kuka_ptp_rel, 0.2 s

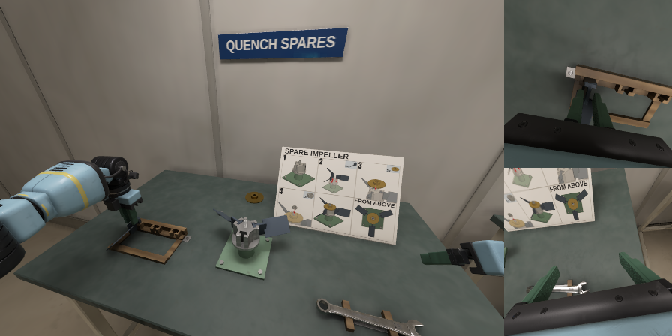R joints 62 71 -22 128 -116 87 42, 488 -376 184, 57 0 -82, 0 -100 0, 110. L joints 108 43 -82 41 -96 87 -9, 630 497 64, 1 0 -100, -13 -99 0, 18. Torso joints 422. Base. Head 7 27. Camera 197 12 520, 88 11 -45, 12 -99 0

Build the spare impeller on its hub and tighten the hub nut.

L: PTP_REL {A1 -0.87, A2 -0.50, A3 0.00, A4 -1.03, A5 0.03, A6 -0.98, A7 -0.53}
